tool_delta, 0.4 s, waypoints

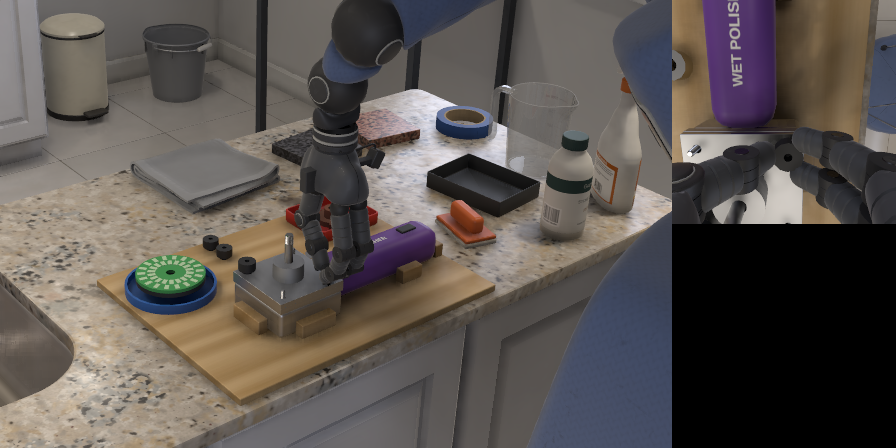R 23 777 1342, 0 100 0, 59 0 -81, 11, tips 0 -17 176, 15 16 177, -15 16 177. Base. Camera 1784, 2 47 88, 100 -4 0

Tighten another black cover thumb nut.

R502501499500500554489t500526487i500479492m500480492 B500500500
